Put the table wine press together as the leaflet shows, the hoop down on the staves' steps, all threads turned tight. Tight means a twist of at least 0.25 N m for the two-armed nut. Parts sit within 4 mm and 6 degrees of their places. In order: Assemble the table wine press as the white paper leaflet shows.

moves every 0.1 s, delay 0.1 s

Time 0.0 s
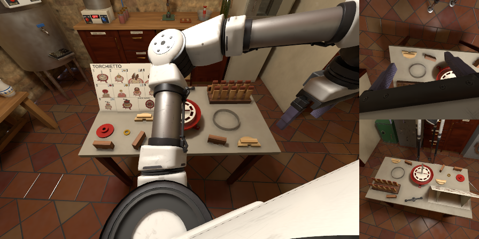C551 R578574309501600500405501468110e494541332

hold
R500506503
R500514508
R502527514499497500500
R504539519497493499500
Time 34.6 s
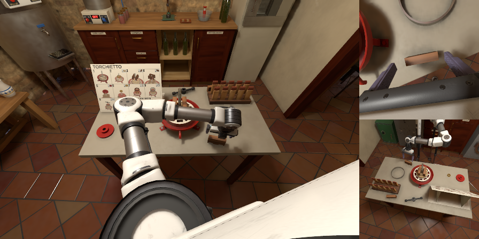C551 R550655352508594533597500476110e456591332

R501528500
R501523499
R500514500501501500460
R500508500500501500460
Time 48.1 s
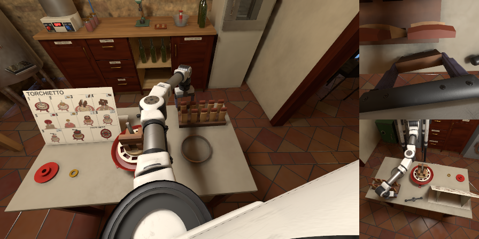C551 R505660414502599488403499475093e469590336

R447467477
R447468472499500499500e442491474
R451467466e444491469
R456467459e446487465
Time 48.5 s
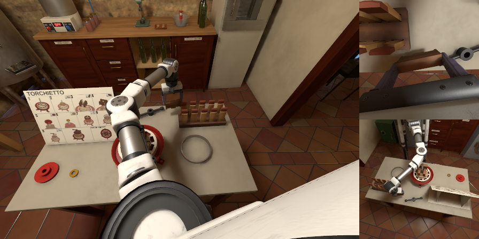C551 R486648405503599489403500475093e449586329

R461468453499503500500
R465469448499506500500
R469470445499509500500
R470471444500510499500e461480451
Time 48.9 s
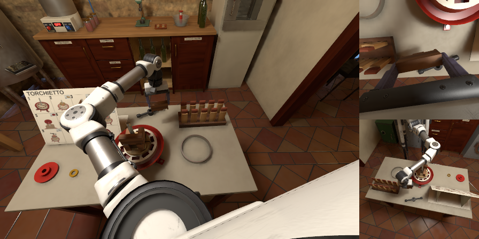C551 R467633383502599489402499480093e422579307

R470473443500509499500e466475449
R471476443499508499500e470479446
R472480445e475487446
R474485450e482478449
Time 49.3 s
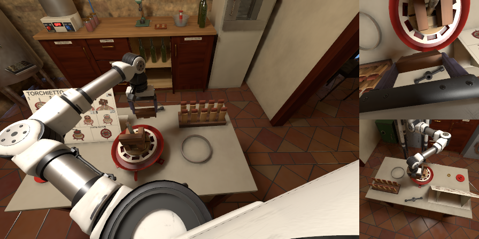C551 R456623362501599490400500492093e412572290

R481494462e488479458
R489500476
R496503489
hold
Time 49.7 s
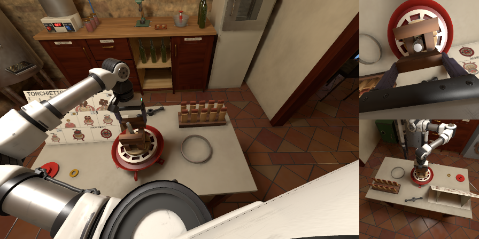C550 R448621345501599489400500493093e405566272

hold
hold
R497505498500501500500
R495510496
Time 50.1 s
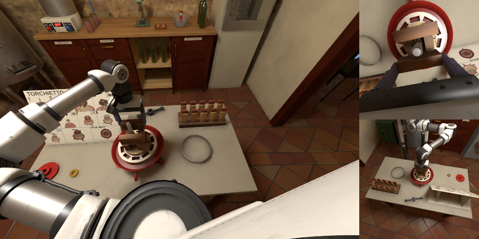C551 R448621345501599489400500493093e405566272

R496511497
R498509499500500501500
R500509500
R501508500
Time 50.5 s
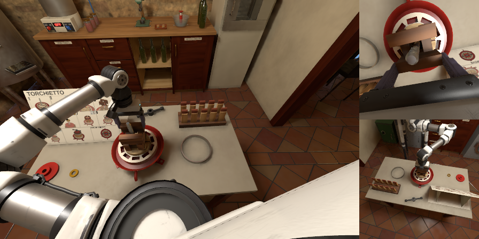C551 R446626344500599488400499494093e405568271

R500504500
hold
hold
R500501500500500500511
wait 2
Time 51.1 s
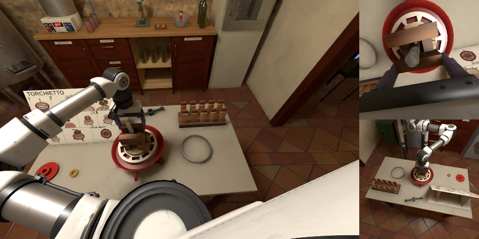C551 R446627344500599488400499494093e405569271

hold
hold
hold
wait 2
R500489500
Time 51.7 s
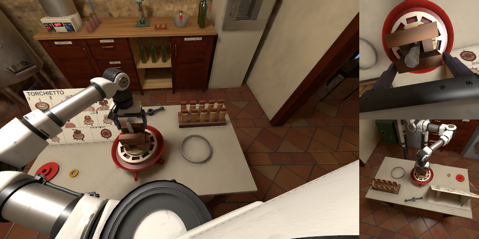C551 R446627344500599488400499494104e405569271

R498478500
R493469500500497500500
R485468500500492499500
R471479497501487500500
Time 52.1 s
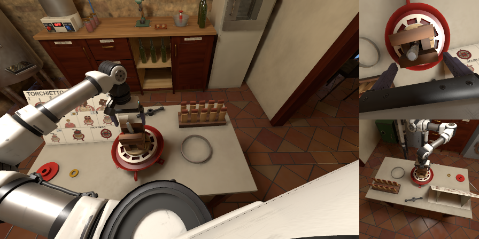C551 R444617344500599489400499491104e405563269

R459494494501483500470
R450508489502479500500
R446518484502475501500
R444523481502472501500
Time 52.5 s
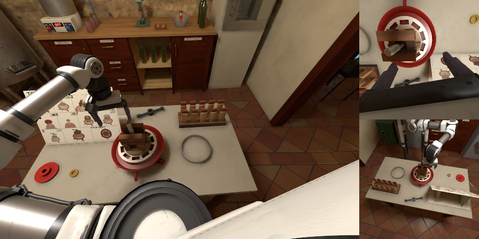C551 R426616341503600491407500464094e403565256

R445524479502471502500
R446524478502470502500
R446524477502470502500
R445524477502471502500
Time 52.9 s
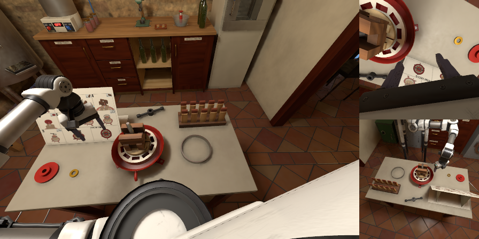C551 R403626332505600496431500428074e402570243

R445524477501471503500
R445523477501473503500
R446522477501475503500
R446522478501479502500
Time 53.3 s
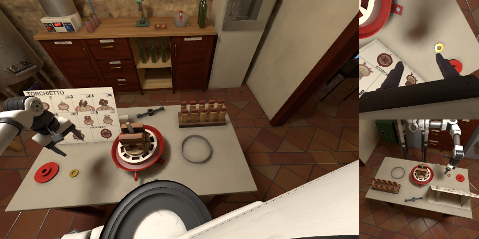C551 R382635323503600499462500408074e403574237

R445523480500484502500
R445525482500491501500
R445525484500497501500
R447526488
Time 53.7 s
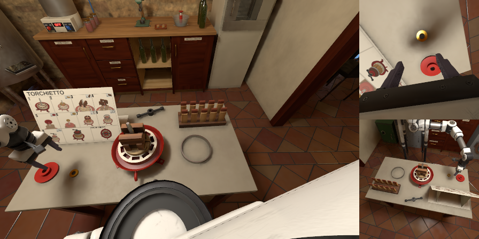C551 R355647314502600500486501401074e402581239

R452527492
R465524496
R479517499
R491509501
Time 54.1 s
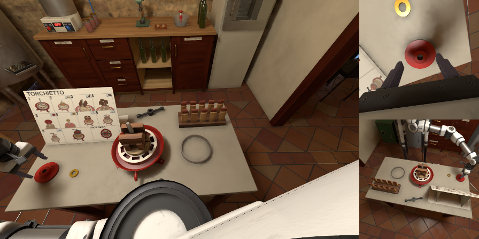C551 R338656310502600500486501401074e402586248

R497502501
hold
hold
R500500501
hold
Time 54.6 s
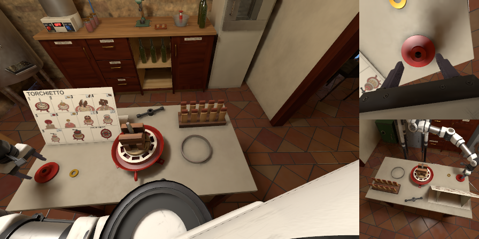C551 R336659310501600500486500401074e402587251

R500504501
R501510502
R501517503500500501500
R500524502
R500524501500500500460
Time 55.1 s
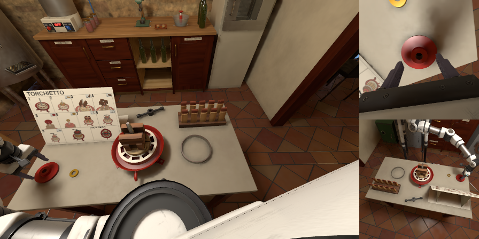C551 R336664311500600500485500401074e403590253

R500519500500500500460
R500511500500500501460
R500505500500500501460
R500501500500500500460
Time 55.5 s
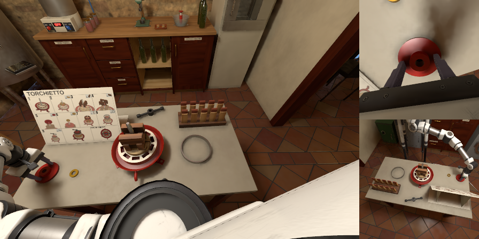C551 R336671311500600500485500401050e403593254

R500500501500500500460
R501500501500500500490
R500500501500500500490
R500500501500500500490
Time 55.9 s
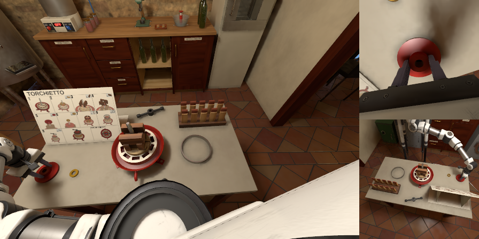C551 R336671311500600500486500401042e403593254

hold
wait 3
R505490501
R512480503
R526469506500500500500
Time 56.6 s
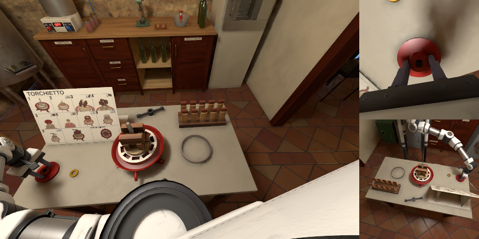C551 R338669312500600500486500401042e403591250

R542463510
R553463512e500484470
R556464513e501485476
R555463513e502481481
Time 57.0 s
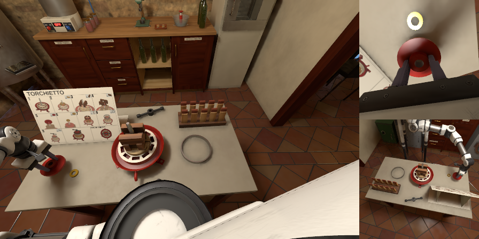C551 R353657315499600500486500401042e403585241

R555461513e501478487
R554460512
R554460512
R553458513501500499490
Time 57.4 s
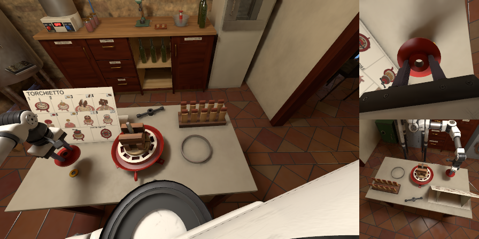C551 R376641321499600500485500401040e403577234

R552457513500500499490
R552456512500500500490
R552457513500500500500
R553458513
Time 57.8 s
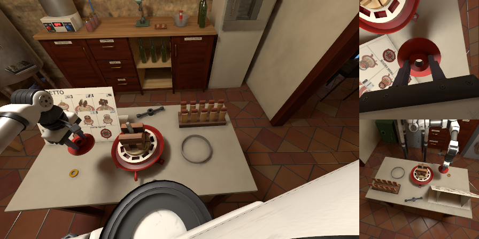C551 R399624326500600501486501401040e404567235

R553458513
R555461514
R557465515
R558474515
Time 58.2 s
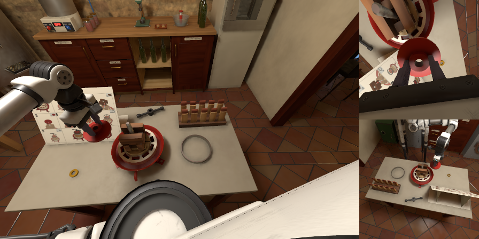C551 R425607331500600501486501401040e405555245

R555484514
R542497511
R526505507
R512504504
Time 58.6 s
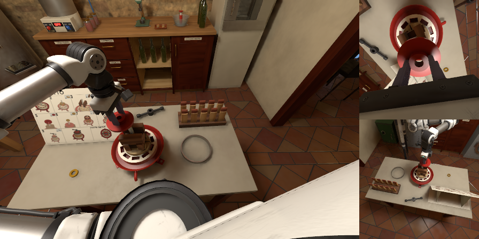C551 R445603336500600501485501401040e406551255

hold
R500498500
hold
hold
R500501501
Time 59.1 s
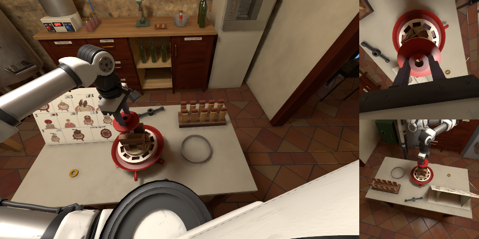C551 R447604337500600501485501401040e406551256

R500505501
R501509500
R501511500
R500514500
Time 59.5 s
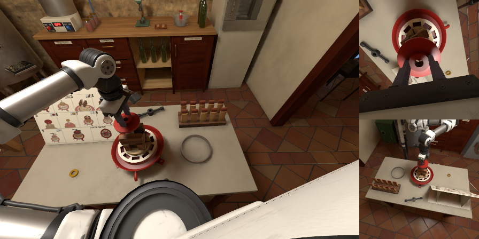C551 R447607337500600501486501401040e406553256

R500517500
R500518500
R500518500
R500513500
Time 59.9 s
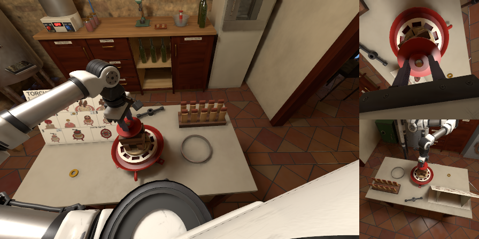C551 R447616337500600501485501401040e405557257

R500508500
hold
R500500500
hold
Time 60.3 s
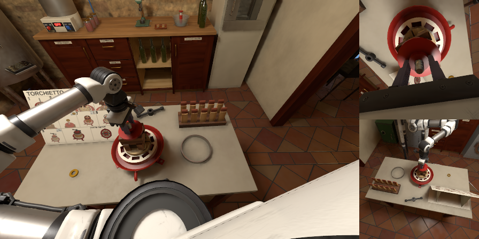C551 R447619337501600501485501401040e404558257

hold
R500501500500499500511
hold
R500501500500500500500
hold
R500501500
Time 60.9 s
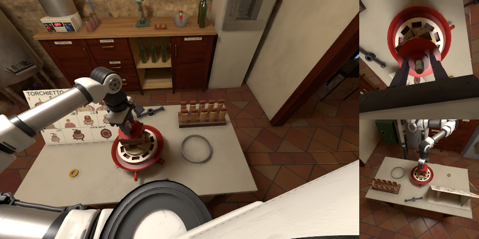C551 R447619337501600501486501401052e404558257

hold
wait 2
R499491500
R495483498
R483485494
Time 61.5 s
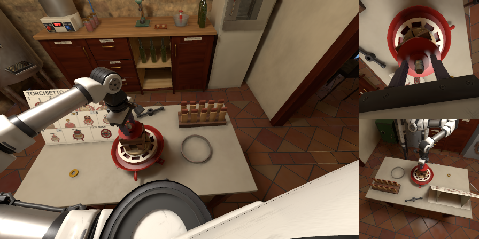C551 R447617337501600501486501401051e404557256

R469494490500499500500
R456509486500495500500
R448522483500491500513
R445531481499486500500
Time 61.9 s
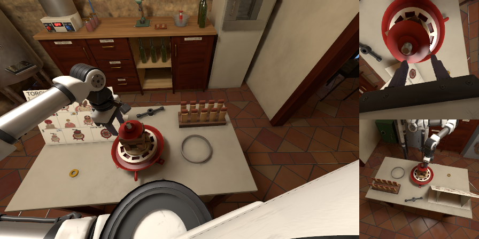C551 R435616333501600501489501401051e404558248

R446534481499482501500
R448535481500480501500
R449536482500479501500
R449537481500478501500
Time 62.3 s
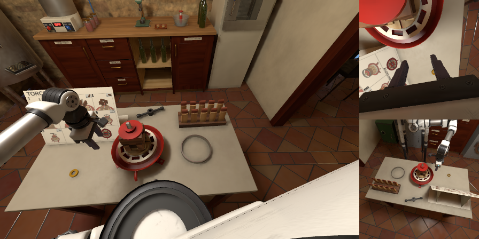C551 R412630326501600500513500401051e404566236

R449537481500478501500
R449536480500479501500
R450535481499482500500
R451533482500487500500
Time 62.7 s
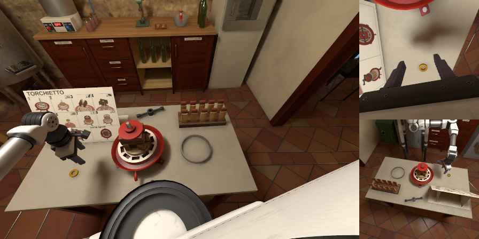C551 R387647317500600500547500412064e404576229

R455531483500492501500
R466526487500496501500
R479519493
R491510498
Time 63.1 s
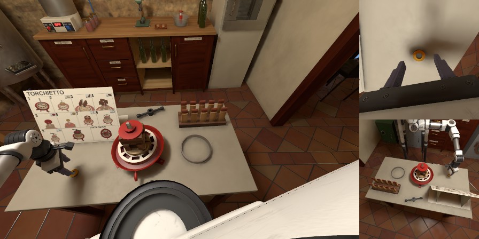C551 R371659311501600500556499417064e404581229

hold
hold
hold
R501506500
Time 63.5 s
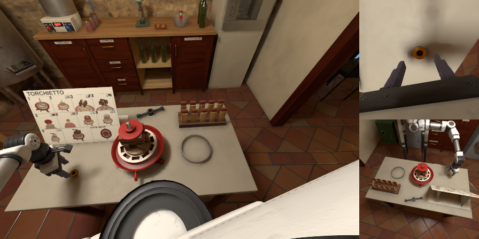C551 R369661310500600500556500417064e404582230

R502514500
R502521500
R501525500500500501460
R500522500500500501460
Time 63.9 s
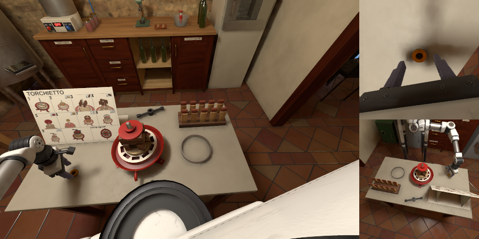C551 R369668310500600500556500417064e404586230

R500515500500501500460
R500507500
R501502500500500500460
R500500500500500500463
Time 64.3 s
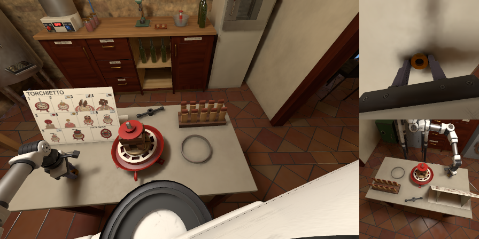C551 R369673310500600500555500417037e404588231

R500500500
hold
hold
hold
R504490501e501498496
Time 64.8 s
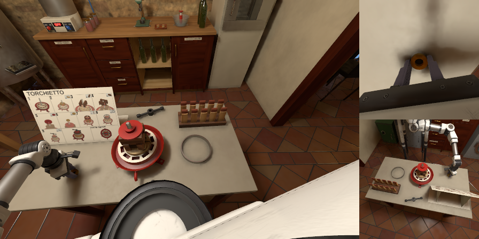C551 R369673310500600500555500417036e404588231

R511478503
R525467507
R538461511
R546458515
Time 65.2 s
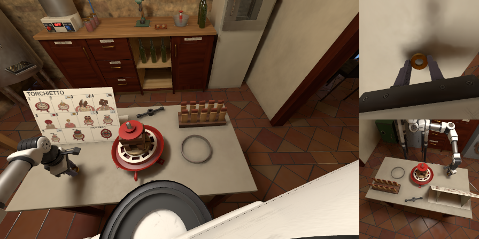C551 R375665311500600500555500417036e404585229

R549456517
R549455518
R548454518
R547453519
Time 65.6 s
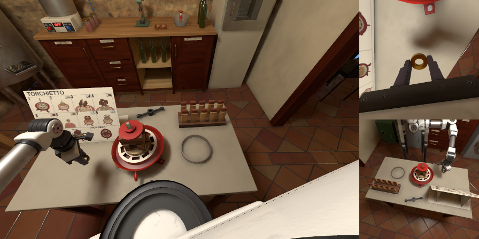C551 R395647318499600500555500417036e404574229

R546453519
R546453520501500499500e500478520
R546453520e500480521
R547454520
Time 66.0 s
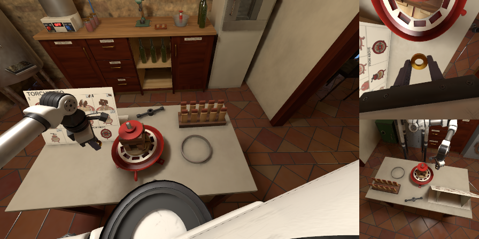C551 R415627326500600500555501417036e404563236

R549457520500500500500
R550465518
R548474516
R537487511
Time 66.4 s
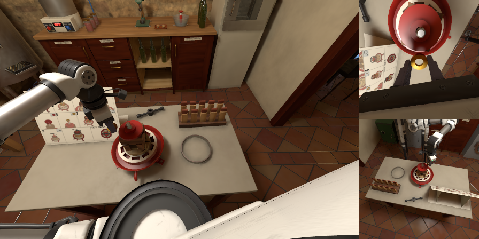C551 R435609333499600501555501417036e405553248

R524498506
R511502503
hold
hold
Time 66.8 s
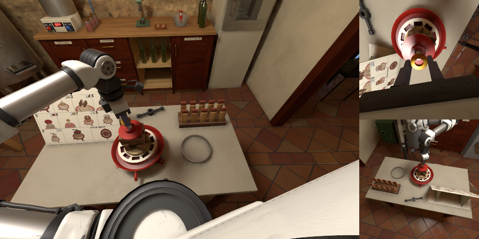C551 R447606337500600501555501417036e406550256

hold
R500504501
R500508502500500499500
R500510501
